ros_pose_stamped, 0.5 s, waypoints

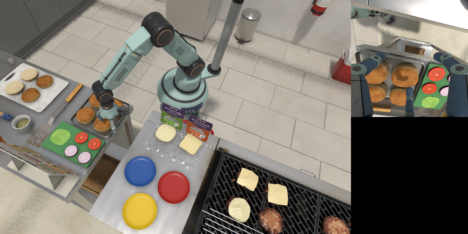R 116 -475 95, 0 1 -100, 44 -90 -1, 114, tips 0 -65 146, 56 33 147, -56 33 147. Base. Camera 790 -442 1121, -49 24 -84, 35 93 5
pose: {position: {x: 0.1156, y: -0.4750, z: 0.0949}, orientation: {x: -0.974, y: -0.228, z: -0.001, w: 0.003}}
gripper: {position: 0.1138}
thumb: {thumb_x: 0.0000, thumb_y: -0.0651, thumb_z: 0.1465}
index: {index_x: 0.0559, index_y: 0.0327, index_z: 0.1468}
middle: {middle_x: -0.0560, middle_y: 0.0326, middle_z: 0.1469}
base: {forward: 0.0000, left: 0.0000, turn_left: 0.000}

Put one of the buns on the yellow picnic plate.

pose: {position: {x: 0.0613, y: -0.5314, z: 0.0901}, orientation: {x: -0.965, y: -0.264, z: 0.002, w: -0.002}}
gripper: {position: 0.1140}
thumb: {thumb_x: 0.0000, thumb_y: -0.0648, thumb_z: 0.1472}
index: {index_x: 0.0562, index_y: 0.0329, index_z: 0.1468}
middle: {middle_x: -0.0562, middle_y: 0.0329, middle_z: 0.1469}
base: {forward: -0.0001, left: -0.0001, turn_left: 0.000}
